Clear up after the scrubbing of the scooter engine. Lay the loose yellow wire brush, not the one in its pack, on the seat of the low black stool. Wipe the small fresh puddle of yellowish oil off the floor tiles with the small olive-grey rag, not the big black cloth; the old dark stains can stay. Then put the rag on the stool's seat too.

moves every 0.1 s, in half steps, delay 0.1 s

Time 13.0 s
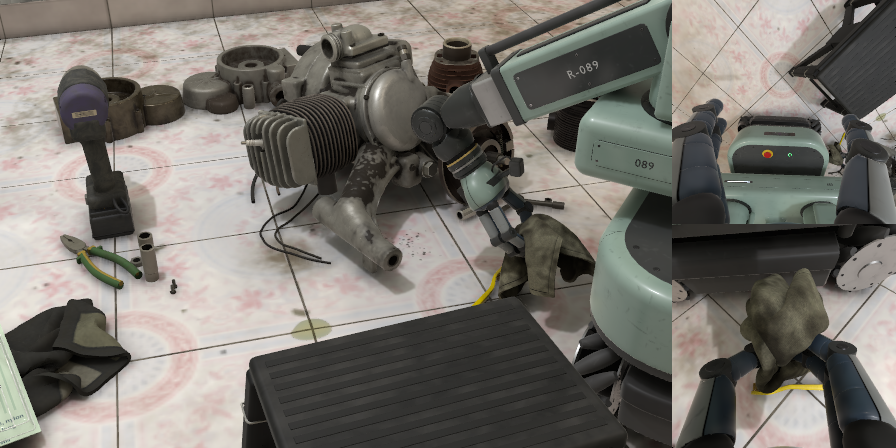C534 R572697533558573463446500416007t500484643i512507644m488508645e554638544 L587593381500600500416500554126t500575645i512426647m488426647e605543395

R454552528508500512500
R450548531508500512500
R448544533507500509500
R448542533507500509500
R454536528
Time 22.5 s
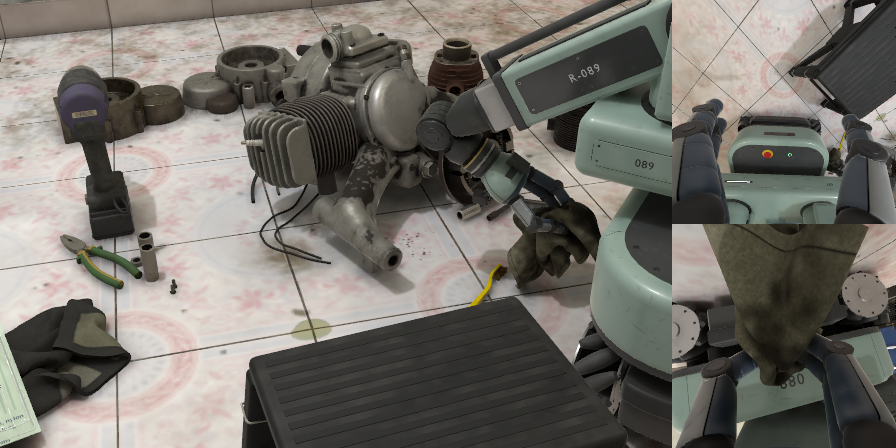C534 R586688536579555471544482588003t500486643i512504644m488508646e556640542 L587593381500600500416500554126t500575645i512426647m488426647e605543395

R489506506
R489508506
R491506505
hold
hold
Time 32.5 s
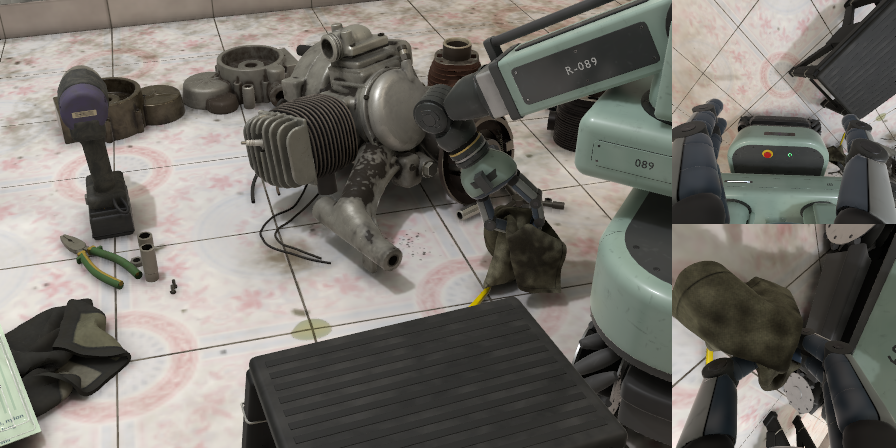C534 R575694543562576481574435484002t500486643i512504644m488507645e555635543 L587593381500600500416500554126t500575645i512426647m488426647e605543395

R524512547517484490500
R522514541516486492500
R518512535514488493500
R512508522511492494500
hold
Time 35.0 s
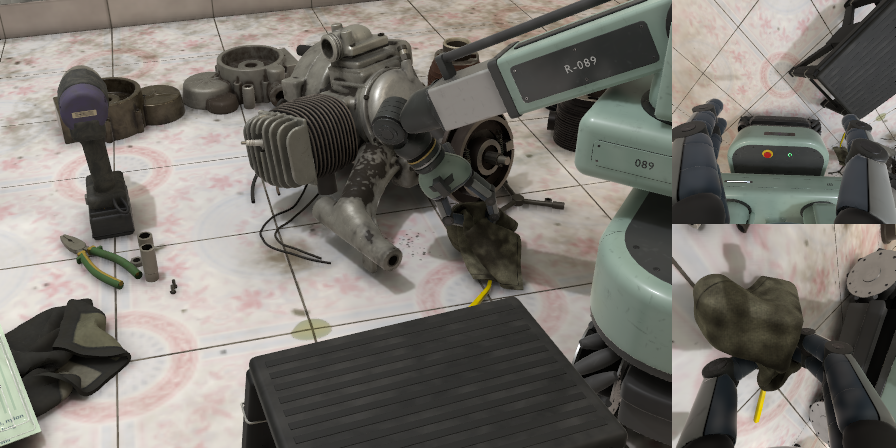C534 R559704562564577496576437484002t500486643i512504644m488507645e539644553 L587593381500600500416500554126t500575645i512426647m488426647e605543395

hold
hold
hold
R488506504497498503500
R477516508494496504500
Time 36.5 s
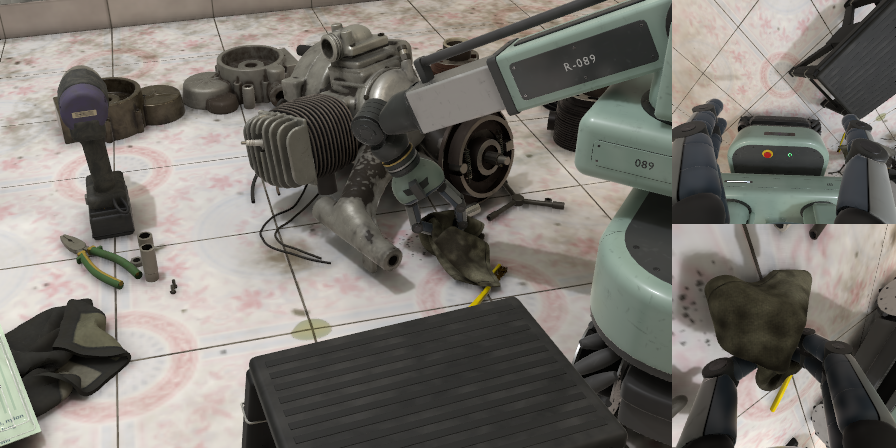C534 R547711566555583494583445501002t500486643i512504644m488506645e532647558 L587593381500600500416500554126t500575645i512426647m488426647e605543395

hold
hold
hold
R500476500
R498450499499498502500
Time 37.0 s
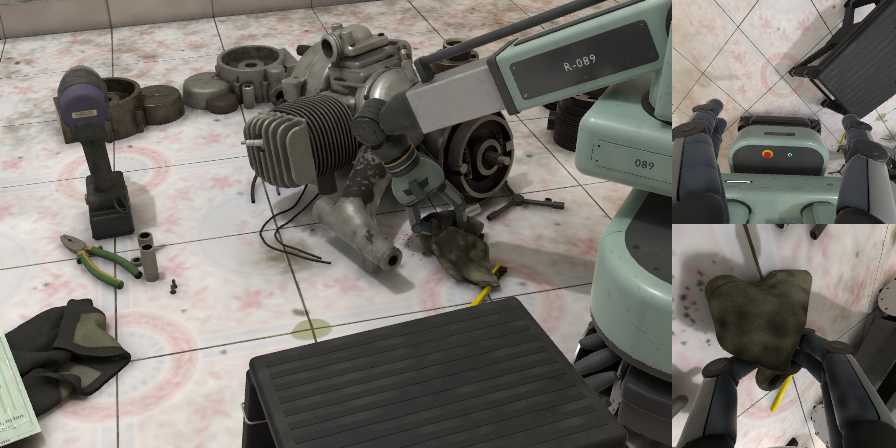C534 R547710566555583494583445501002t500486643i512504644m488506645e532647558 L587593381500600500416500554126t500575645i512426647m488426647e605543395

R494420498497496501500
R490398498497492501500
R481382494495484502500
R472374490490476503500
R460378486488468504500
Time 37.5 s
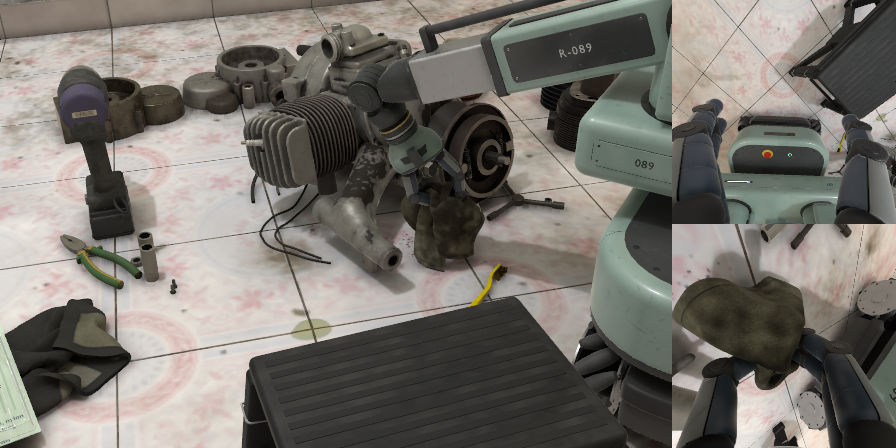C534 R545693566554584496584446507002t500486643i512504644m488506645e532634556 L587593381500600500416500554126t500575645i512426647m488426647e605543395

R453390483485460505500
R447408482483456504500
R447424482483454504500
R445438482483454504500
R445448482484454502500
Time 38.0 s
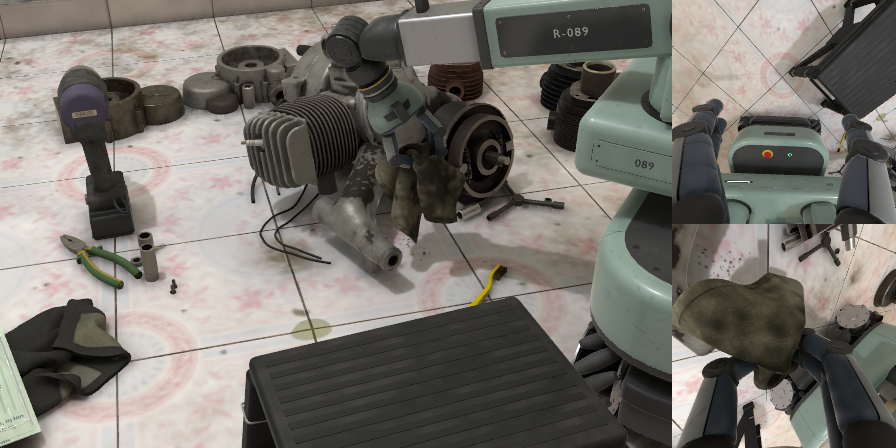C534 R535673563552585502579451536002t500486643i512504644m488506645e525616551 L587593381500600500416500554126t500575645i512426647m488426647e605543395

R445456482482454501500
R444462483482454501500
R444468483484454502500
R445472482485454500500
R447476482485454500500
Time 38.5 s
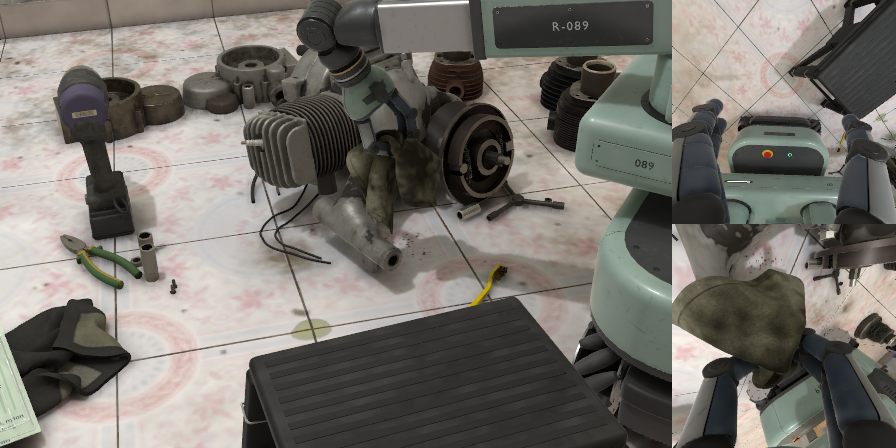C534 R523665559549587508564458565002t500486643i512504644m488506646e517609546 L587593381500600500416500554126t500575645i512426647m488426647e605543395

R447478482486454498500
R447482482486454498500m500480490
R445488482486454498500
R445492482486454498500i500484492
R444494483486454497500
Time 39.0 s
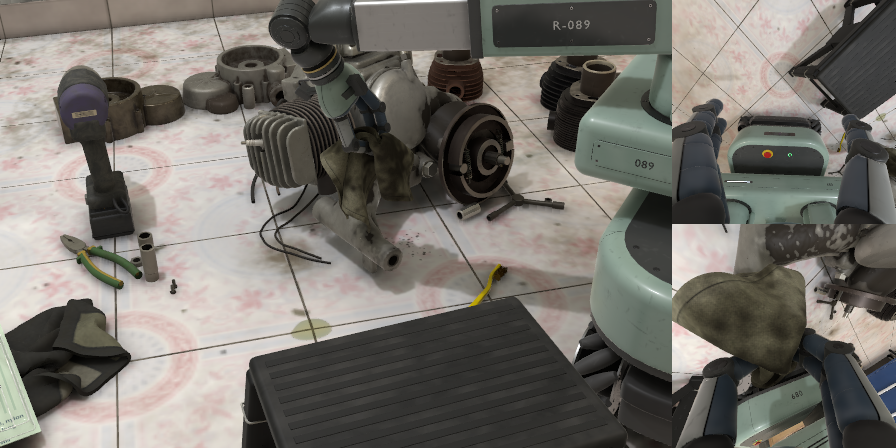C534 R512662556547587515539465585001t500486643i512504644m488505646e508605540 L587593381500600500416500554126t500575645i512426647m488426647e605543395

R446496484486452497500
R446500484487452495500
R447504482487452495500
R447508482487454495500
R447512482488454493500
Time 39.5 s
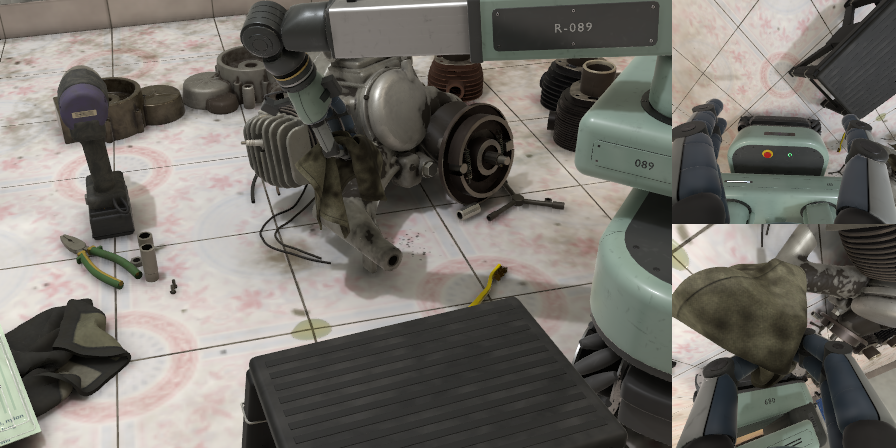C534 R500662553544587522507473596001t500487643i512504644m488505646e499605534 L587593381500600500416500554126t500575645i512426647m488426647e605543395

R448516485490454494500
R448520485490454494500
R448522485489454491500
R450526486489454491500
R450530486489452489500
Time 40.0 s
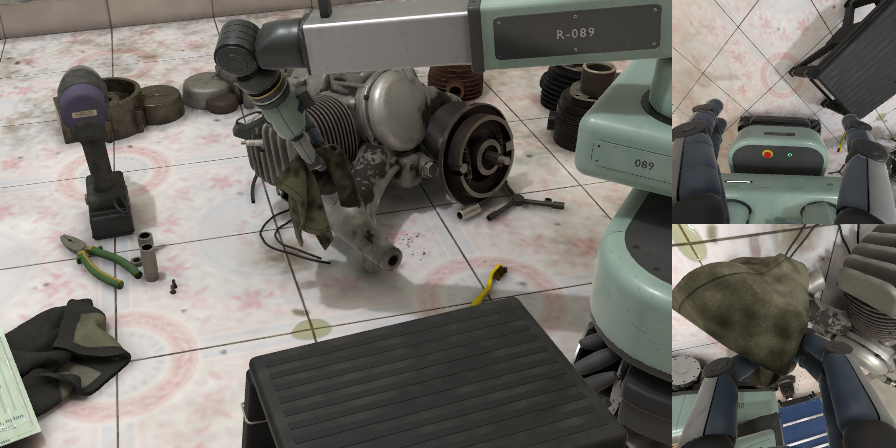C534 R490666550541587528475481595001t500487643i512504645m488506646e490609529 L587593381500600500416500554126t500575645i512426647m488426647e605543395

R450536486489452489500m500480489
R450540486489452489500
R450548486491454490500
R451560487492454488500
R455580488492458488500
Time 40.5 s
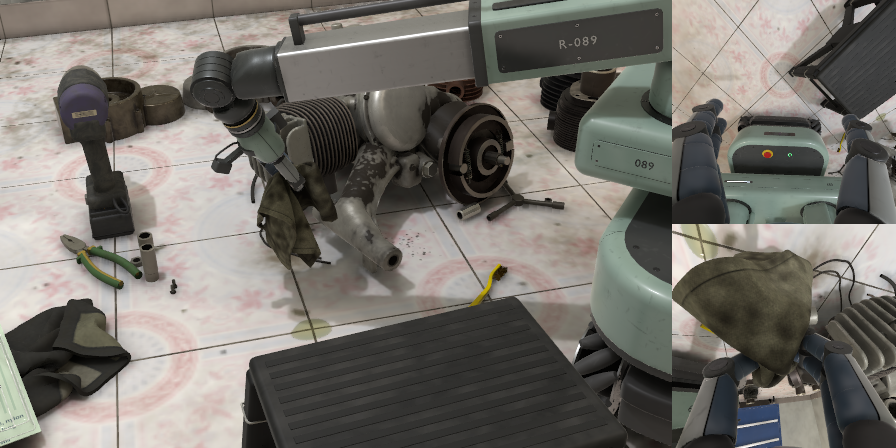C534 R479675548537586535444491582001t500487643i512504645m488506646e482616523 L587593381500600500416500554126t500575645i512426647m488426647e605543395

R459600490493462491500
R464614483493472501500
R469622476489482515500
R468624467485490526500
R465616460483494532500
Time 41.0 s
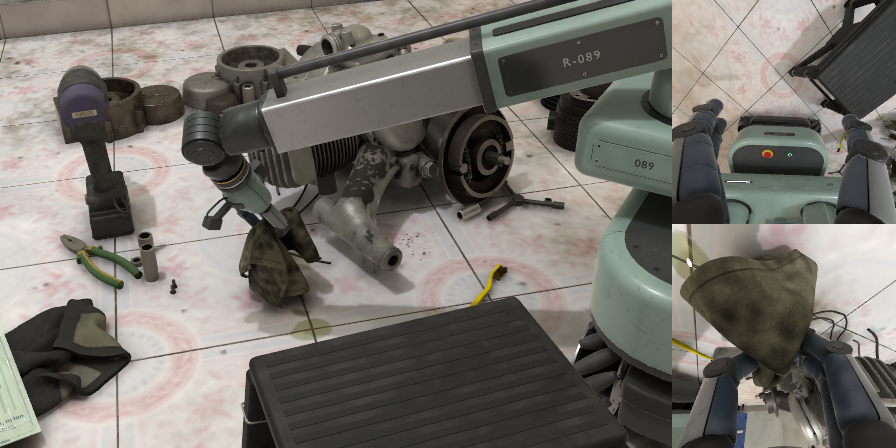C534 R470699544528589537427495569001t500487643i512504645m488506646e477637519 L587593381500600500416500554126t500575645i512426647m488426647e605543395

R456592449477496536500
R448566442472496536500
R445540440468496535500
R445522440470498531500
R449510446471498527500
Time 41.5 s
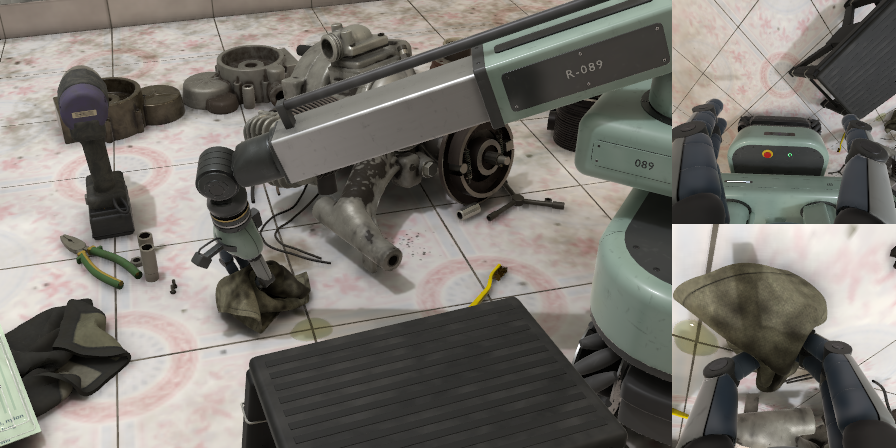C534 R459714532505598520428490568001t500487643i512504645m488506646e479645518 L587593381500600500416500554126t500575645i512426647m488426647e605543395

R454504453475498524500t500522489
R464502461479498519500
R473502471483498515500
R483500482
Ri500483490
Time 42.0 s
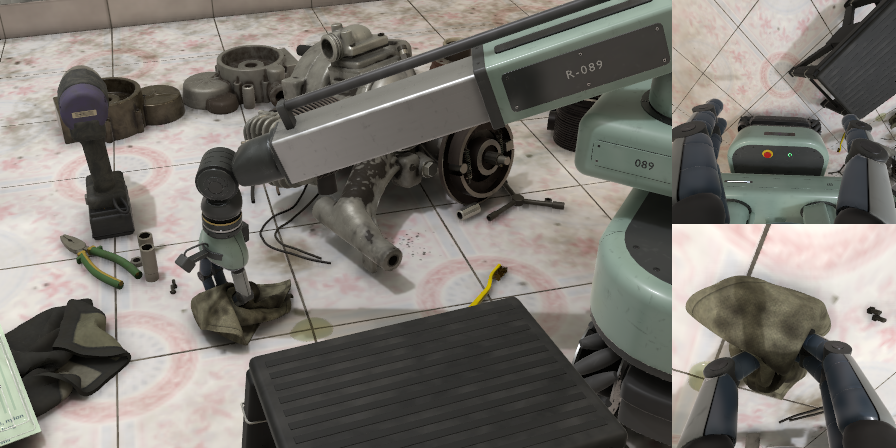C534 R452715525493599507428490569001t500487643i512504645m488506646e480645518 L587593381500600500416500554126t500575645i512426647m488426647e605543395

R497498497
hold
hold
hold
hold
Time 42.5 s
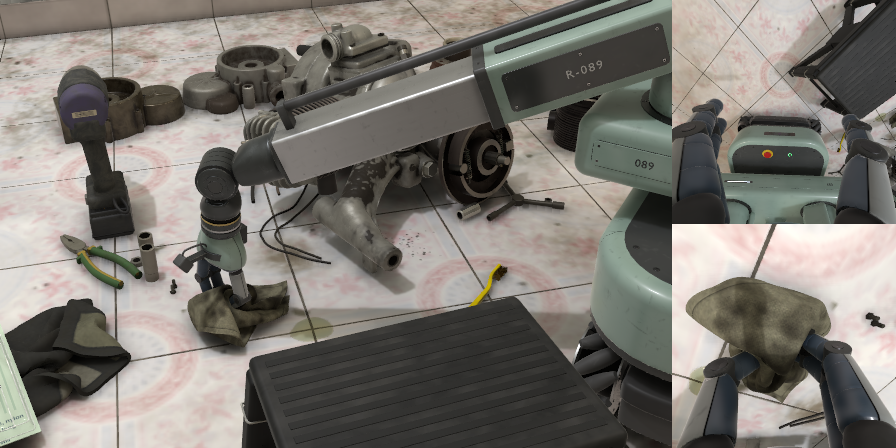C534 R451715524492599506428490569001t500487643i512504645m488506646e479645518 L587593381500600500416500554126t500575645i512426647m488426647e605543395

hold
hold
hold
R500496500t500519490i500486492m500483491
Rt500508496i500499497m500496496
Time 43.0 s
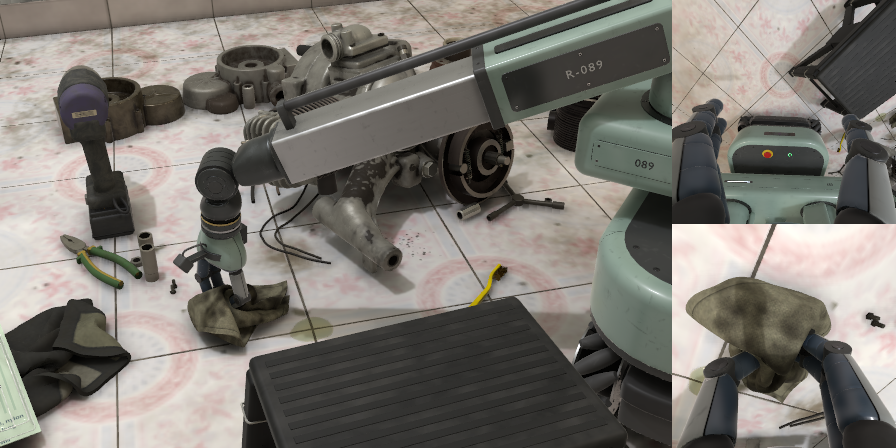C534 R451715524492599506428490569001t500487643i512504645m488506646e479645518 L587593381500600500416500554126t500575645i512426647m488426647e605543395

R500494500t500494501i500513500m500511500
R500490500t500488503i500518502m500516501
R500480500t500487503i500517502m500515501
R500468500499500502500t500490502m500511501
R503448503494500504500t500485500i500516500m500516500
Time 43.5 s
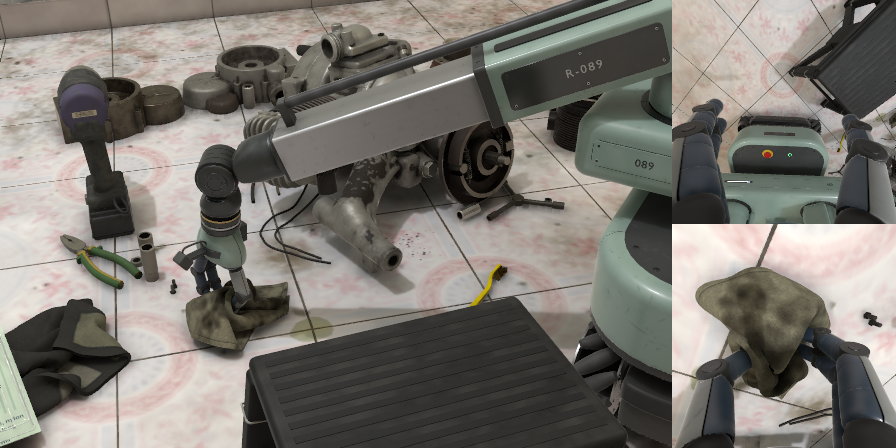C534 R451713524492599506428490569031t500475646i512523647m488524647e480643518 L587593381500600500416500554126t500575645i512426647m488426647e605543395

R507432505490500509500t500476500i500524500m500524500
R513430510481500514500t500469500i500532500m500532500
R518440514473498519500t500464500i500532500m500531500
R521458517467498523500t500478500
R523476518465498527500t500489499i500515499m500515499
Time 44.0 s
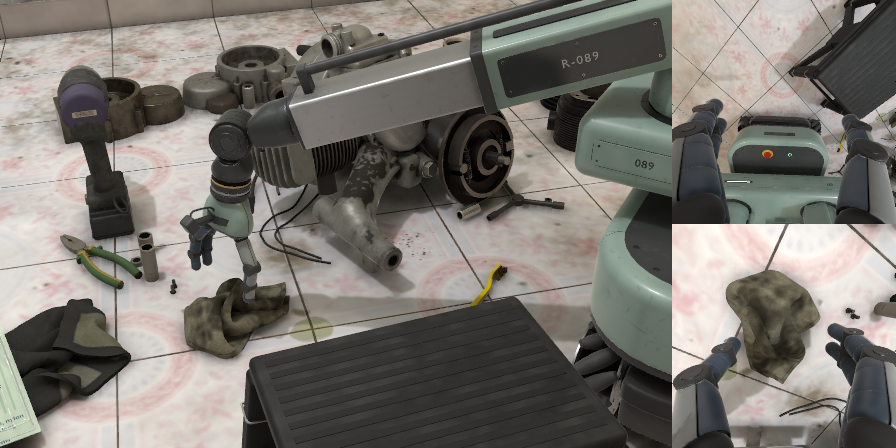C534 R453702525484598494429492570107t500436647i512560648m488560648e486634523 L587593381500600500416500554126t500575645i512426647m488426647e605543395

R523490518463498528500t500494499m500508499
R523500518462498530500
R524508521462498530500t500498500
R522514520462498530500t500501500
R522520520464500529500
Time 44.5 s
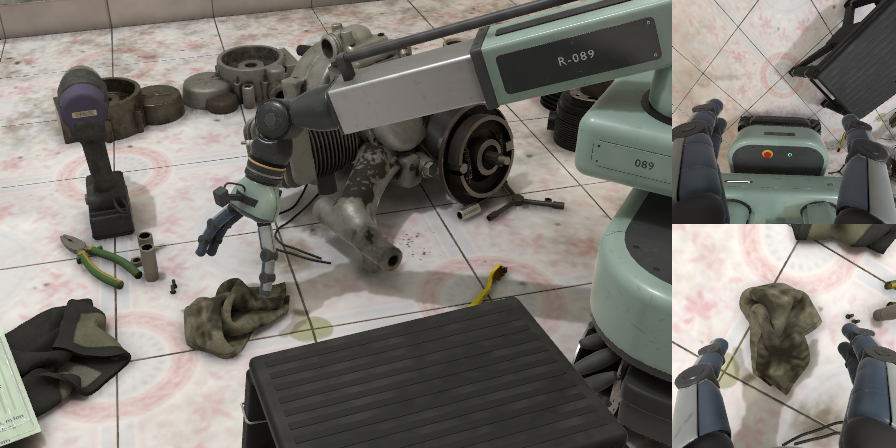C534 R458701528465589469429496570126t500427646i512571647m488570647e500637538 L587593381500600500416500554126t500575645i512426647m488426647e605543395

R521520517465500527500
R519518517468500526500
R517514516471498523500
R514508512477498519500
R511504509481498514500
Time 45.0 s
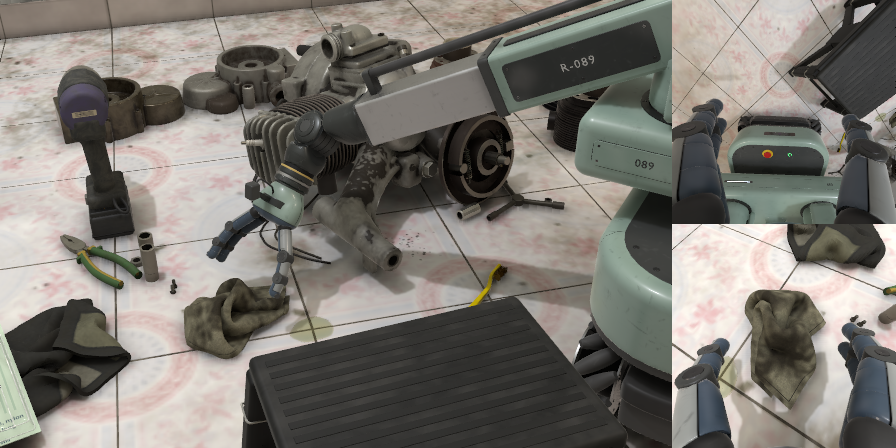C534 R461705531451572451429499570125t500429646i512571647m488570647e511648551 L587593381500600500416500554126t500575645i512426647m488426647e605543395

R508500506487500510500
hold
hold
hold
hold
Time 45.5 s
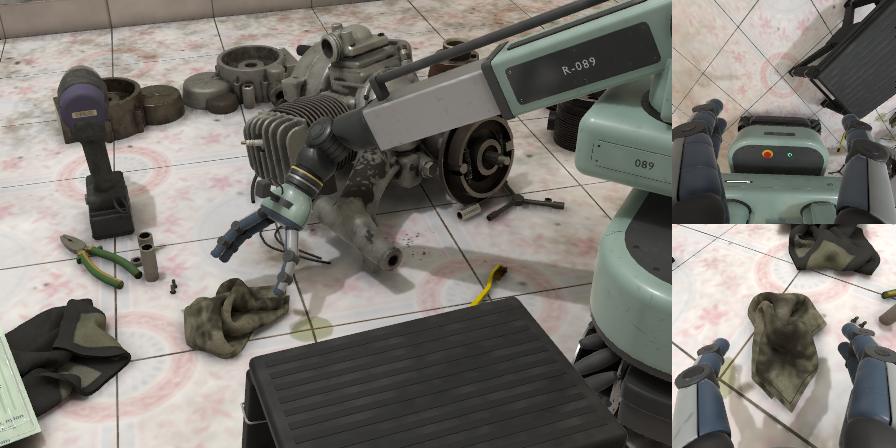C534 R462705532447565446429500570125t500429646i512571647m488570647e514653555 L587593381500600500416500554126t500575645i512426647m488426647e605543395

R485506485499498502500
R467518469497496503500
R456534456496494505500
R454546455496494505500
R463552463
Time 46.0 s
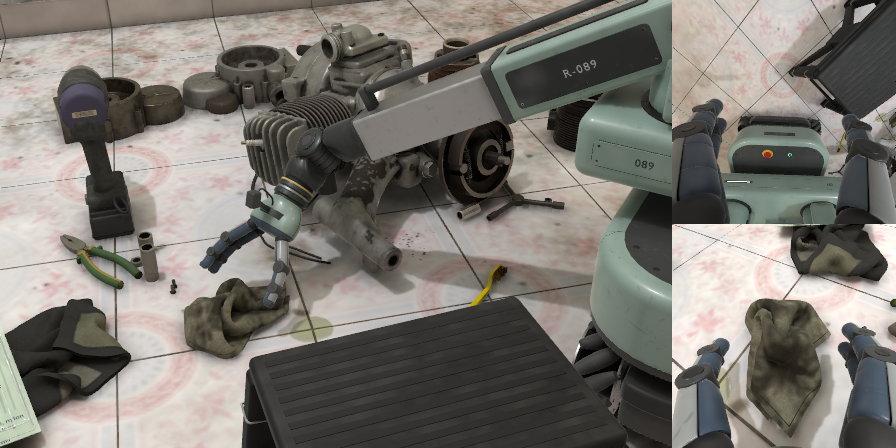C534 R457708527447563443427500568125t500429646i512571647m488570647e511656553 L587593381500600500416500554126t500575645i512426647m488426647e605543395

R476554475
R486548486499498502500
R494540493
hold
R500510500
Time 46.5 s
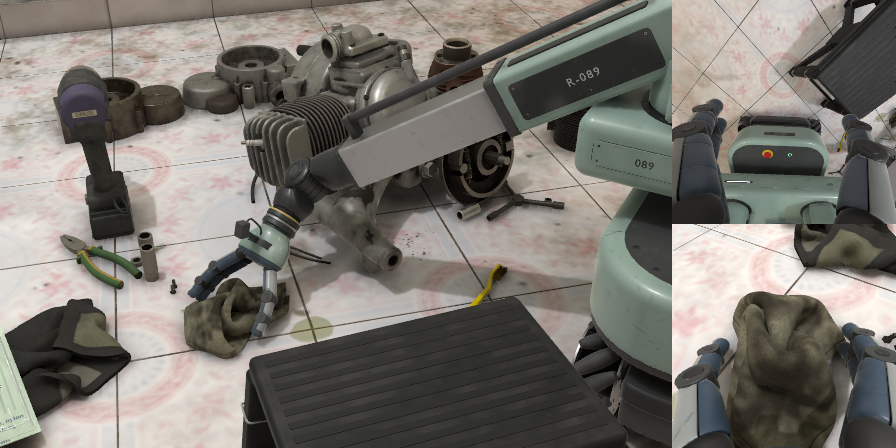C534 R453719523447562442426500567125t500429646i512571647m488570647e505667551 L587593381500600500416500554126t500575645i512426647m488426647e605543395

hold
hold
hold
Rt500506500i500494500m500493501
Rt500512500i500488500m500487501
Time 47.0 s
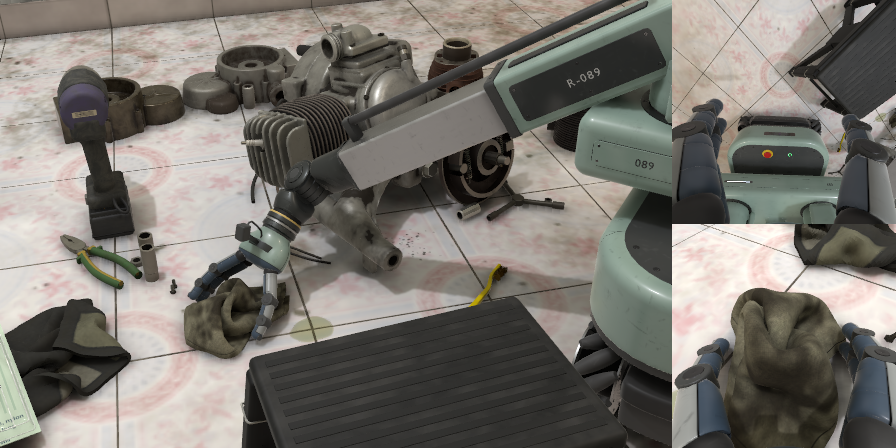C534 R453719523447562442426499567125t500429646i512571647m488571646e505668550 L587593381500600500416500554126t500575645i512426647m488426647e605543395

Ri500489500
Rt500508499i500489499m500487500
Rt500505500i500489500m500487501
Rt500505500i500488500m500487501
Rt500505500i500488500m500486501
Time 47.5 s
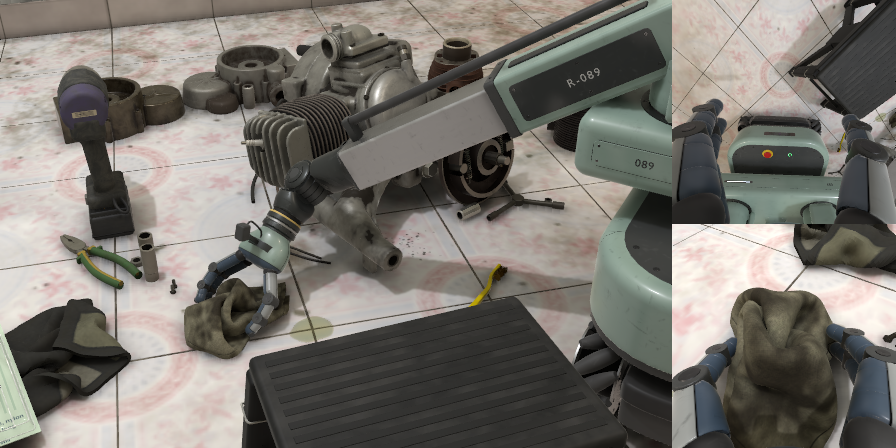C534 R453719523447562442426499567096t500443646i512552647m488560646e505668550 L587593381500600500416500554126t500575645i512426647m488426647e605543395

Rt500507500i500488500m500486501
Rt500507500i500488500m500487501
Rt500508500i500488500m500487500
Rt500507500i500488500m500487500
Rt500508500i500488500m500487500
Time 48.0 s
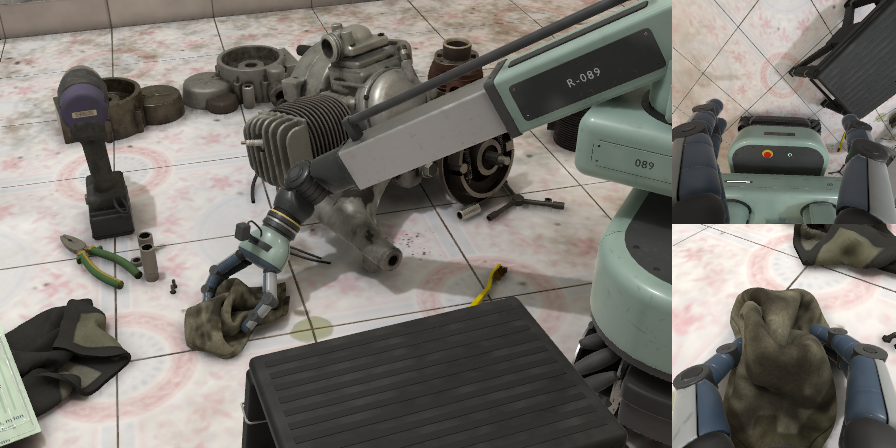C534 R453719523447562442426499567073t500453646i512534647m488551646e505668551 L587593381500600500416500554126t500575645i512426647m488426647e605543395

Rt500508500i500488500m500487501
Rt500508500i500488500m500487501
Rt500511500i500487500m500487500
Rt500512500i500492500m500488500
Rt500512500i500494500m500488500
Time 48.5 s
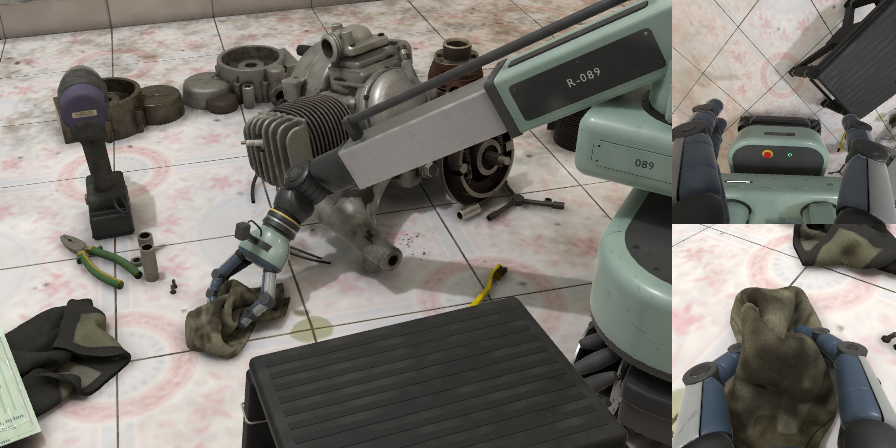C534 R453719523447562442426498567048t500465646i512518647m488543647e505668551 L587593381500600500416500554126t500575645i512426647m488426647e605543395

Rt500513500i500495500m500488500
R502504496t500513500i500496499m500488500
Rt500513500m500488500
Rt500507499m500488500
Rt500501499m500487500
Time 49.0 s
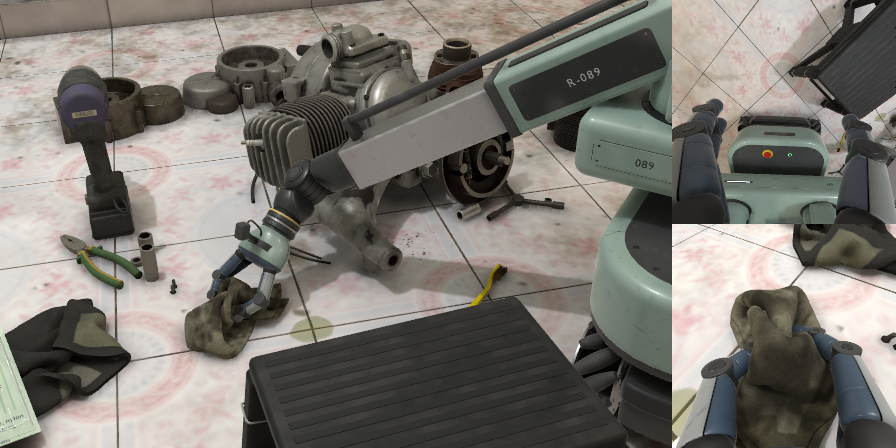C534 R453719523447562442426499567029t500481647i512516648m488537647e505668551 L587593381500600500416500554126t500575645i512426647m488426647e605543395

Ri500496499m500487499
Rt500501499m500487499
Ri500497499m500486499
Rm500486499
Rm500485499
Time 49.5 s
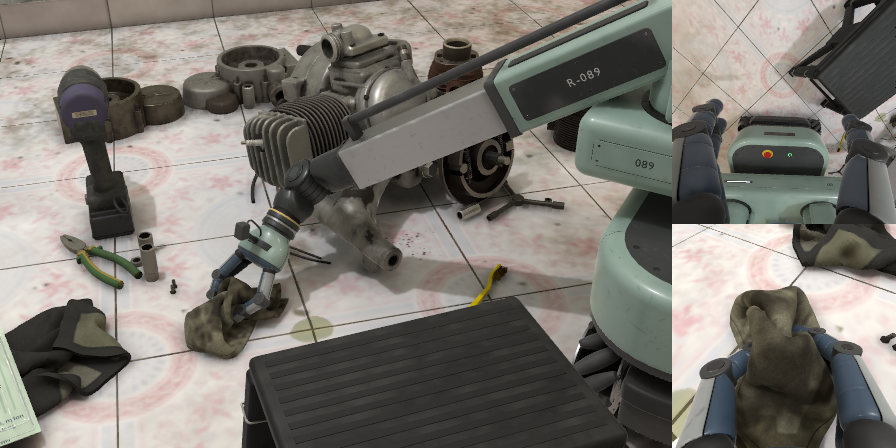C534 R453719523446562442426498567028t500479646i512516648m488533648e505668551 L587593381500600500416500554126t500575645i512426647m488426647e605543395

Rm500485498
Rm500484498
Rm500483498
Rm500483498
Rt500508497i500493497m500492497
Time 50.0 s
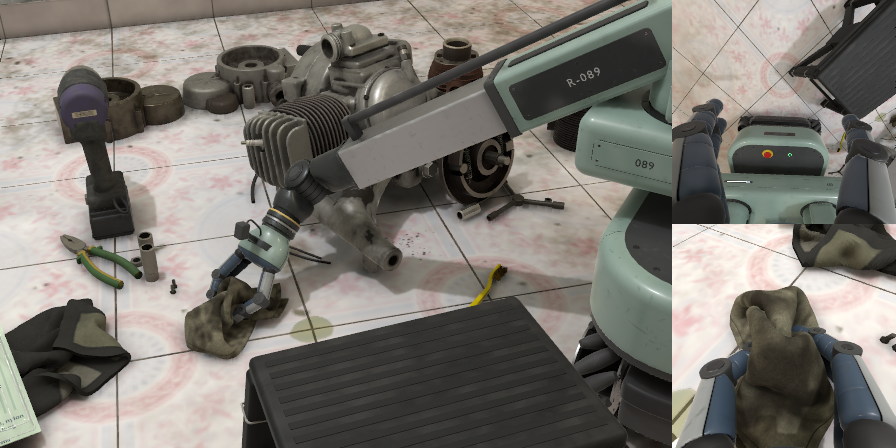C534 R453719523446562442426498567025t500479646i512516648m488527649e505668551 L587593381500600500416500554126t500575645i512426647m488426647e605543395

Rt500519492i500484494m500484494
Rt500528486i500477490m500476490
Rt500528485i500476489m500475490
Rt500525487m500479492
hold
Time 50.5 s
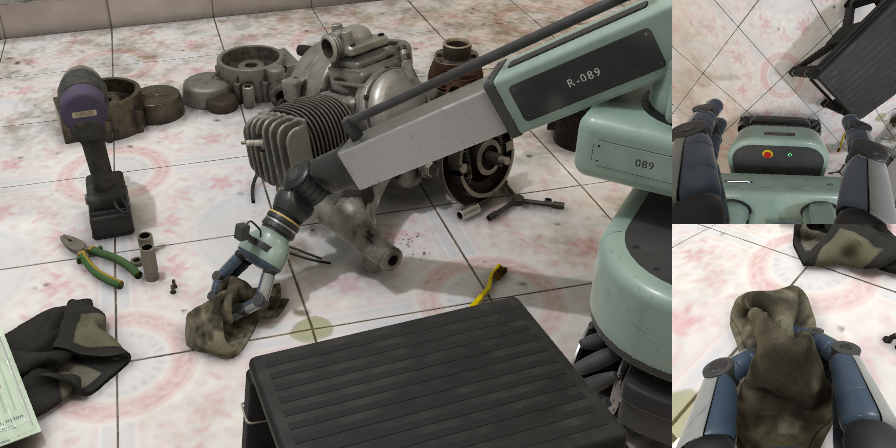C534 R453719523447562442426499567013t500486644i512513646m488519645e505668550 L587593381500600500416500554126t500575645i512426647m488426647e605543395

hold
R503486499
R504466500499500497500
R506434500
R511410500500502496500
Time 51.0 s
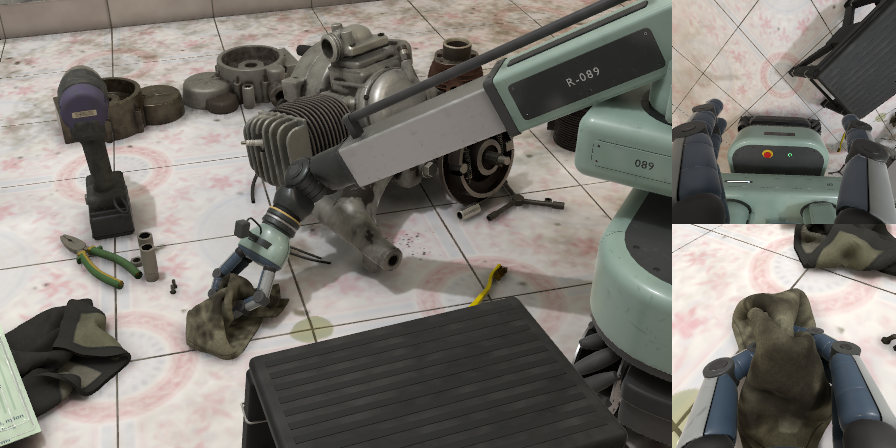C534 R453716523447562442426500567013t500486644i512513646m488518645e505666550 L587593381500600500416500554126t500575645i512426647m488426647e605543395

R520390498499502491500
R532378496500504485500
R549374496500506478500
R566378497501510472500
R581388499499512465500t500522489i500480491m500485494
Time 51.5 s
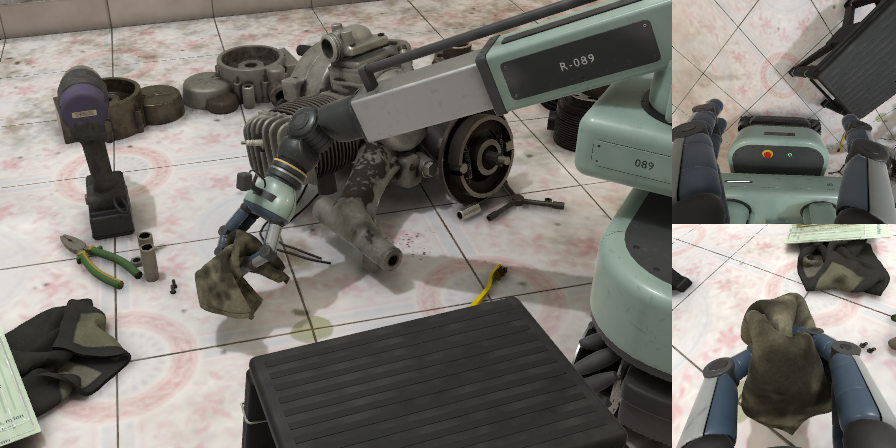C534 R461692522452567444429508570012t500486644i512512646m488518645e511640548 L587593381500600500416500554126t500575645i512426647m488426647e605543395

R591402501499514461500t500524487i500478490m500483493
R595418500499516456500
R596432503499518454500
R595444505500518452500
R595454507502518453500
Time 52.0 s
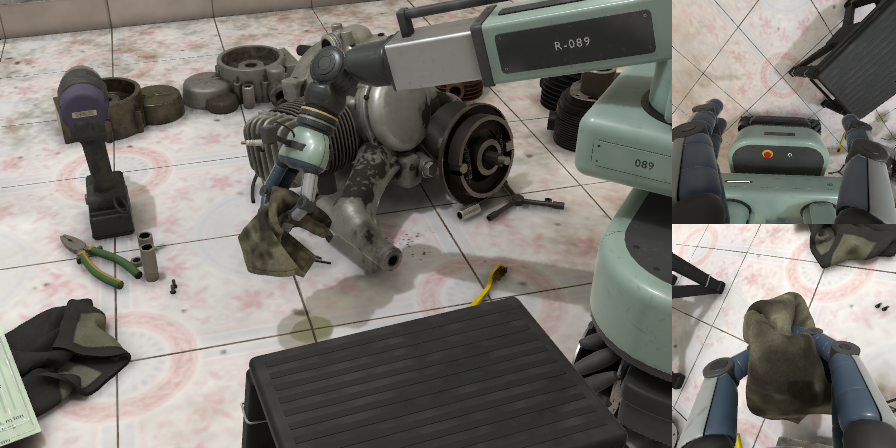C534 R480675523467579448443527577012t500486644i512512646m488517645e522620545 L587593381500600500416500554126t500575645i512426647m488426647e605543395

R592462508502518453500
R591468509502518453500
R591474511502518453500
R591480511504518454500
R590486513504518454500
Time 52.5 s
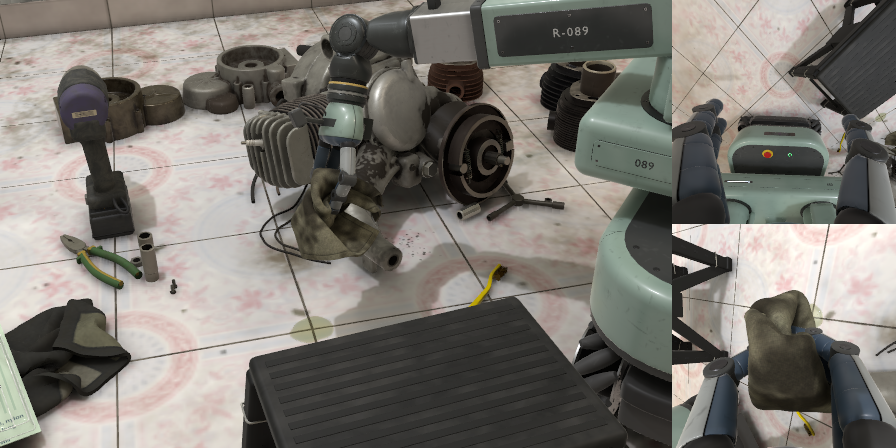C534 R500669525487587452465541584011t500486644i512511646m488517645e530611544 L587593381500600500416500554126t500575645i512426647m488426647e605543395

R590490513506520455500
R587496514506520455500
R587498514508520456500
R586502516509520456500
R588506517512520455500m500484494
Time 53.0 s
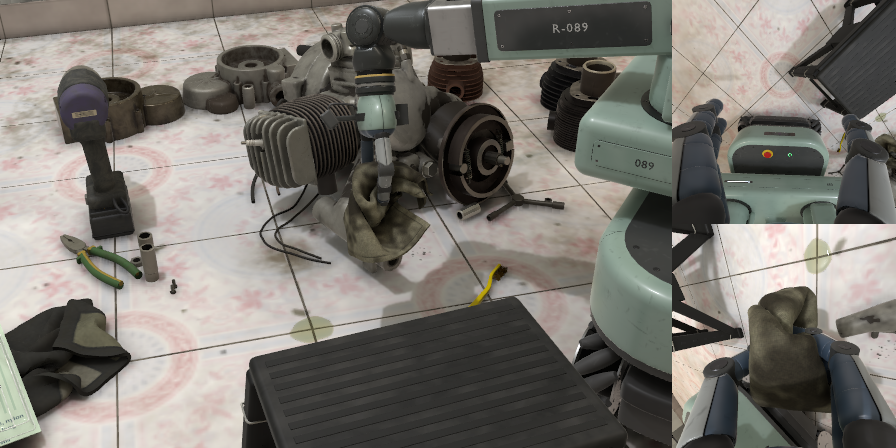C534 R518669528508590456490544589010t500486644i512511645m488516645e535609543 L587593381500600500416500554126t500575645i512426647m488426647e605543395

R588512517512520455500
R588516517514520456500
R588520517514520456500
R590522518516520457500
R589526519518520457500
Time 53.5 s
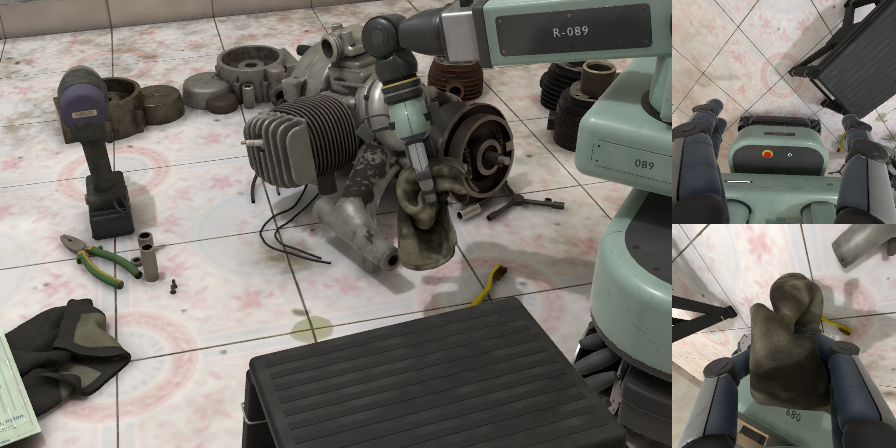C534 R535672531527588461513537592010t500486644i512511645m488516645e540612543 L587593381500600500416500554126t500575645i512426647m488426647e605543395

R589528519519520458500
R589532519521520459500
R589534519523518460500m500484493
R591538520522518462500
R591540520524518462500
